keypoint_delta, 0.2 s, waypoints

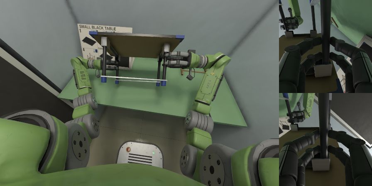R 129 284 383, -100 -3 4, 0 -77 -64, 10, tips 19 -15 146, 18 11 145, -18 10 145, -18 -16 146. L -158 435 521, 99 11 3, -10 76 64, 10, tips 19 13 146, 18 -13 145, -18 -12 146, -18 14 147. Base. Camera 556, 0 83 56, 100 0 0

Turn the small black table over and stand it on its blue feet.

R489509490501496495500516502t500526486i500469483m500467481r500538476 L488489508500488503498508512t500473485i500534480m500535479r500461474 B500500500
